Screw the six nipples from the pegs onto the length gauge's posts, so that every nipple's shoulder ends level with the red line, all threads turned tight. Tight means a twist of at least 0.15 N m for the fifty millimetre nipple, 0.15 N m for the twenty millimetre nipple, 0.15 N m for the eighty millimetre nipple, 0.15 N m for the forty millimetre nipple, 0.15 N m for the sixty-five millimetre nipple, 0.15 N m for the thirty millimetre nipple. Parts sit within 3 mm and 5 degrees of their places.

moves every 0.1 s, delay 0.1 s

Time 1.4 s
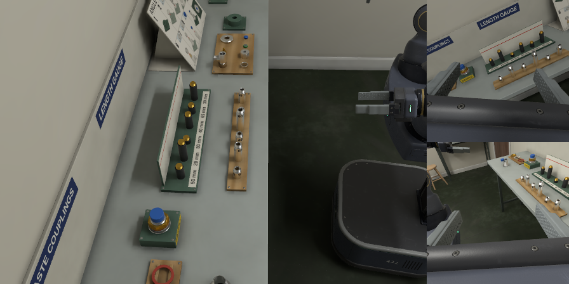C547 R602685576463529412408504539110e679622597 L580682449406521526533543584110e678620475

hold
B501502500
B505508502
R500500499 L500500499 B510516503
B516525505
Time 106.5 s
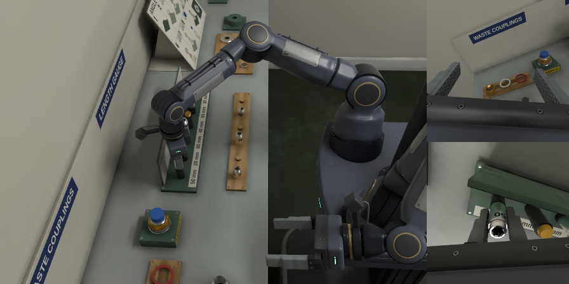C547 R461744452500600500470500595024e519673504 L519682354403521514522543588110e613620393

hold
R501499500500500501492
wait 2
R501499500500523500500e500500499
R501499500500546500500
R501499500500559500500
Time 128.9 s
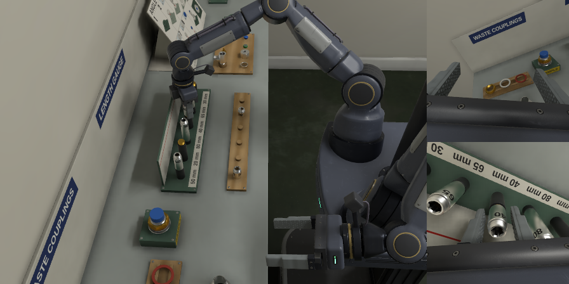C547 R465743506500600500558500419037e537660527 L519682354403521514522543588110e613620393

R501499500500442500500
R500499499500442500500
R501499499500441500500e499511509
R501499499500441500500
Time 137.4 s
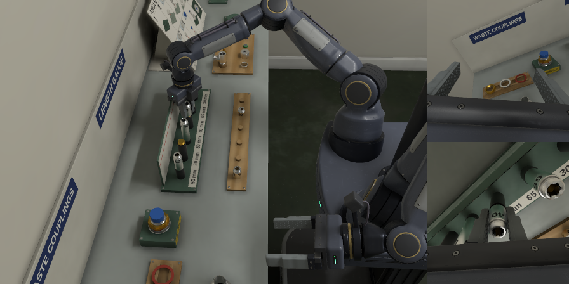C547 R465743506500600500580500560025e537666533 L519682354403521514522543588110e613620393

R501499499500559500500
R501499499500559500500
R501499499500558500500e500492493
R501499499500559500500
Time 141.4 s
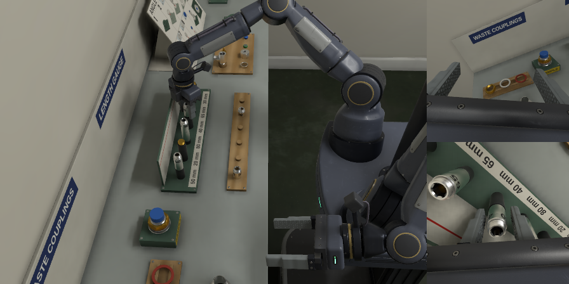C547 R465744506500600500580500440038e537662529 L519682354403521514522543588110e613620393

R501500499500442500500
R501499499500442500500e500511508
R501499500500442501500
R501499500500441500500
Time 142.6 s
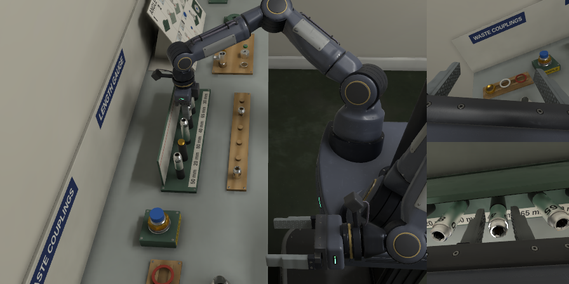C547 R466744506500600500509500600025e537671536 L519682354403521514522543588110e613620393

hold
hold
R501499499500500500492
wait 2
R501499499500523500500
R501499499500547500500e499496496
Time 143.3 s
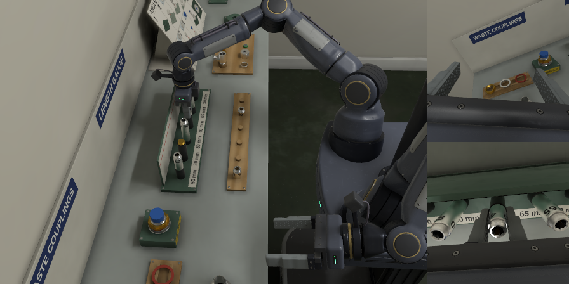C547 R466744506500600500511500599024e537670535 L519682354403521514522543588110e613620393

R501499499500557500500
R501499499500558500500
R501499499500559500500
R501499499500559500500e499494495
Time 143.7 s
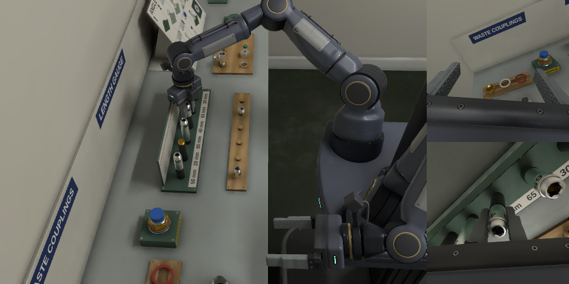C547 R465744506500600500580500560024e537666533 L519682354403521514522543588110e613620393

R501499499500558500500
R501499499500559500500
R501499499500558500500
R501499499500559500500
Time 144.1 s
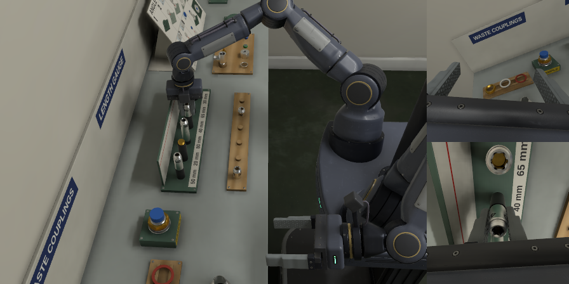C547 R465744506500600500598500481024e537663530 L519682354403521514522543588110e613620393

R501499499500559500500
R501499499500558500500e500493493
R501499499500558500500
R501499499500559500500
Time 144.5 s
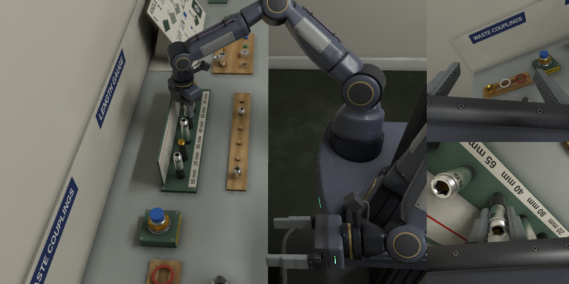C547 R465744506500600500552500415024e536660527 L519682354403521514522543588110e613620393

R501499499500558500500
R502499499500558500500e500493492
R502499499500558500500
R502499499500559500500
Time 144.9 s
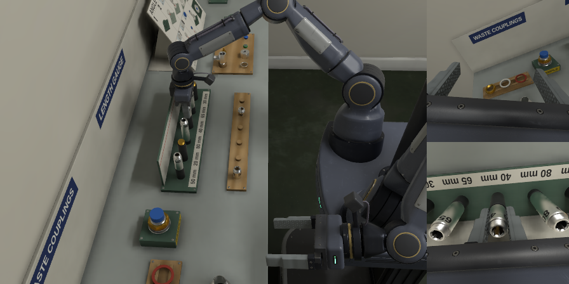C547 R465744506500600500472500404024e536656523 L519682354403521514522543588110e613620393

R501499499500560500500
R501499499500557500500e499494490
R501499498500557500500
R501499498500559500500
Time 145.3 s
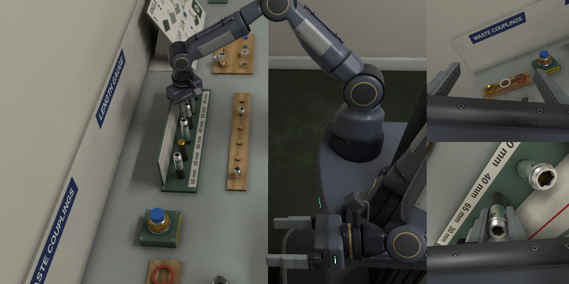C547 R465744506500600500410500457024e536653518 L519682354403521514522543588110e613620393

R501499498500558500500
R501499498500558500500e498495489
R501499498500559500500
R501499499500556500513
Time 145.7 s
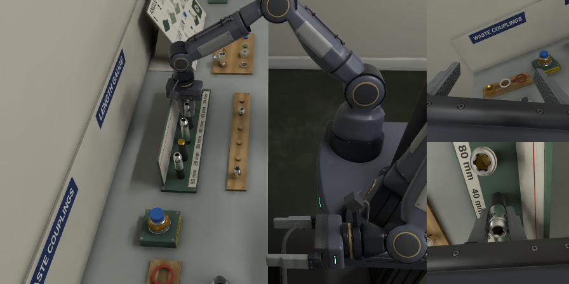C547 R465744506500600500407500538024e535650513 L519682354403521514522543588110e613620393

R501499499500537500500
R501499499500513500500
R501499499500481500500
R501500500500456500500
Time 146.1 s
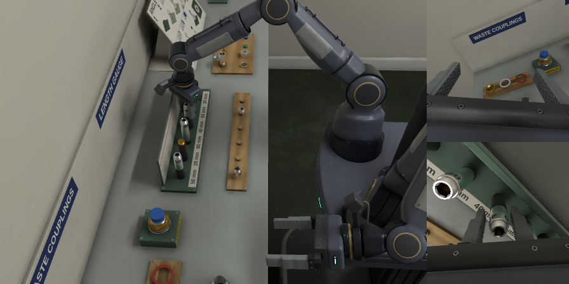C547 R465744506500600500430500571037e535649511 L519682354403521514522543588110e613620393

R501500501500444500500e500508515
R501499501501442500500
R501499500500442500500
R501499499500441500500
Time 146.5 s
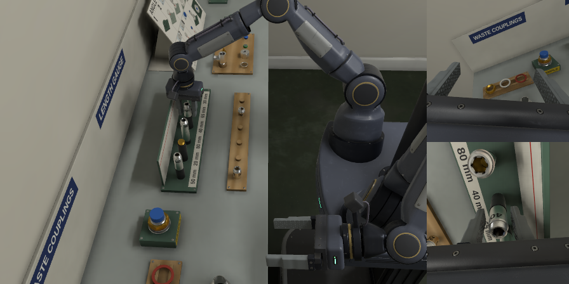C547 R465744506500600500400500501037e536652517 L519682354403521514522543588110e613620393

R501499500500441500500
R501499500500441500500e500509514
R501500500500443500500
R500500500500442500500
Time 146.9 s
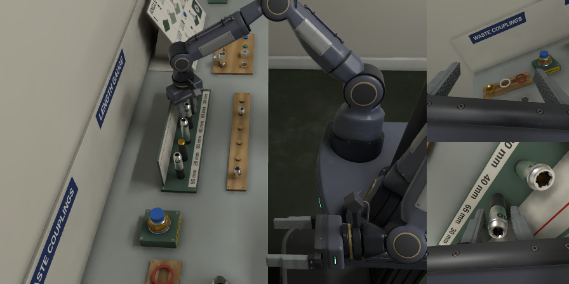C547 R466744506500600500433500426037e536655522 L519682354403521514522543588110e613620393

R501499500500442500500
R501499500500441500500
R501499500500442500500e500511511
R500499499500442500500
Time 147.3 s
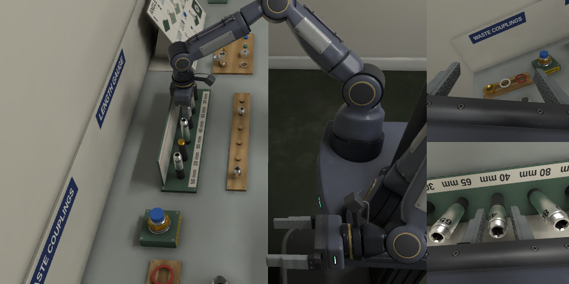C547 R465744506500600500521500402037e536659526 L519682354403521514522543588110e613620393

R501500500500442500500
R501499500500442500500
R501499500500442500500
R501499499500442500500e500511509
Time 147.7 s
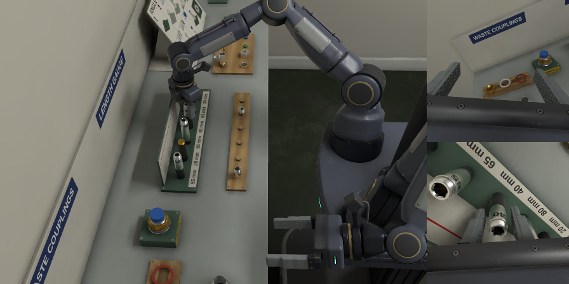C547 R465744506500600500580500440037e536662529 L519682354403521514522543588110e613620393

R501500499500441500500
R501500500500441500500
R501499500500441500500
R501499500500441500500e501510508
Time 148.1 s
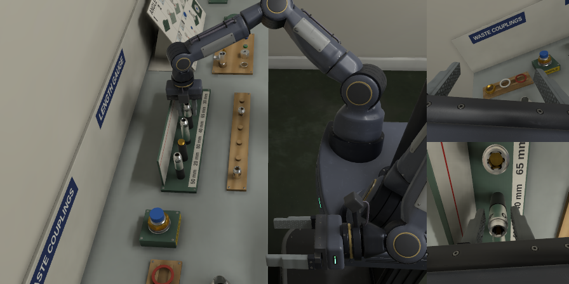C547 R465744506501600500598499519037e536666532 L519682354403521514522543588110e613620393

R501499500500442501500
R501500500500442500500
R501499499500442500500
R500499499500445500480e499510505
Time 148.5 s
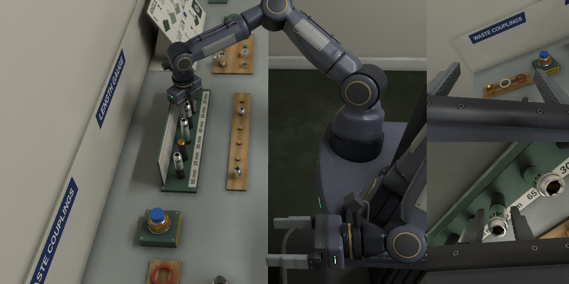C547 R465744506500600500551499586037e536670535 L519682354403521514522543588110e613620393

R501499500500463500500
R501500500500483500500
hold
hold
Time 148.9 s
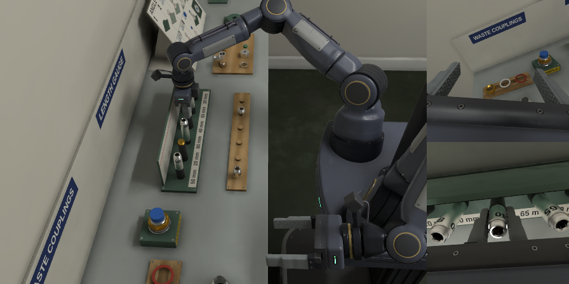C547 R465744506500600500509500600025e536671536 L519682354403521514522543588110e613620393

hold
R501499499500500500492
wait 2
R501499499500521500490
R501499499500543500500
R501499499500554501500e500493496
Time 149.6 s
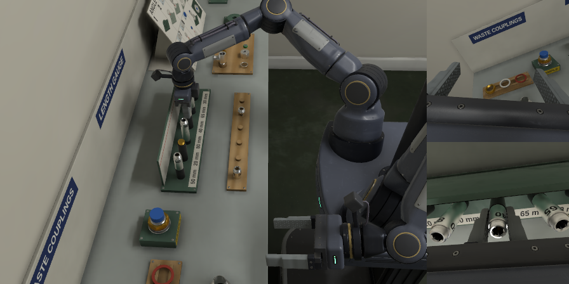C547 R465744506500600500528500596024e536670535 L519682354403521514522543588110e613620393

R501499499500553501500
R501499499500555500500
R501499499500554500500
R501499499500555501500e500493495
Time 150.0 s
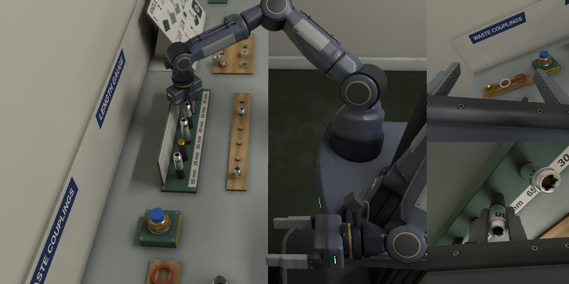C547 R465744506501600500587500550024e536666533 L519682354403521514522543588110e613620393

R501499499500555500500
R501499499500554500500
R501499499500553500500
R501499499500554500500
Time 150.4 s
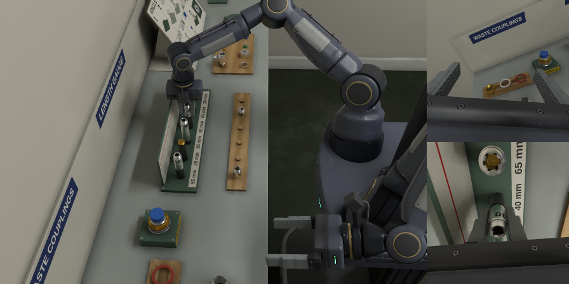C547 R465744506500600500594500466024e537663530 L519682354403521514522543588110e613620393

R501499499500554500500e499494494
R501499499500553500500
R501499499500555500500
R501499499500554500500
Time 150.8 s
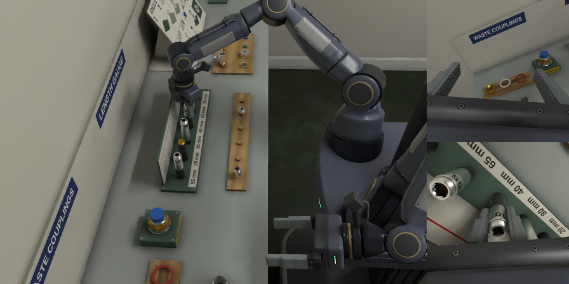C547 R465744506500600500552500414024e536660527 L519682354403521514522543588110e613620393

R501499499500553500500
R501499499500548500500e499495493
R501499499500541500500
R501499499500534500500
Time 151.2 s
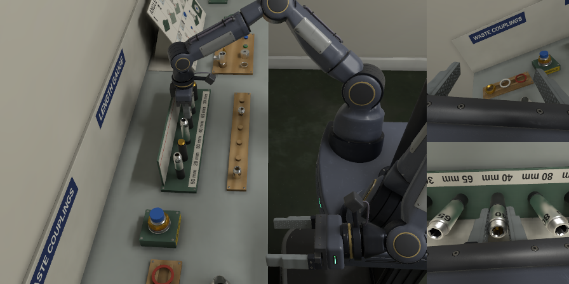C547 R465744506500600500484500401024e536657524 L519682354403521514522543588110e613620393

R501499499500527500500
R501499499500516500500
hold
hold
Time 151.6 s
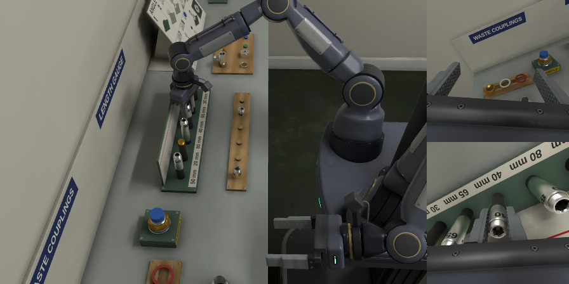C547 R465744506500600500454500411025e536656522 L519682354403521514522543588110e613620393

R501499499500501500513
hold
hold
hold
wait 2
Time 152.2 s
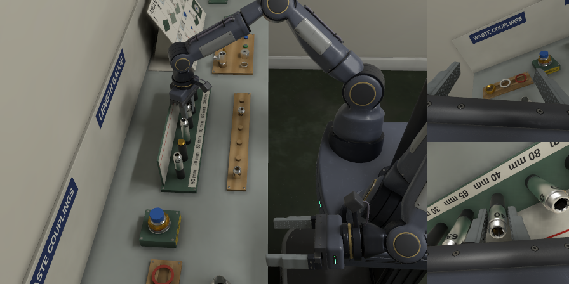C547 R465744506500600500453500411037e536656522 L519682354403521514522543588110e613620393

R501498500500499500500
R501493500500493500500
R500485500500484500500
R500473500500472500500
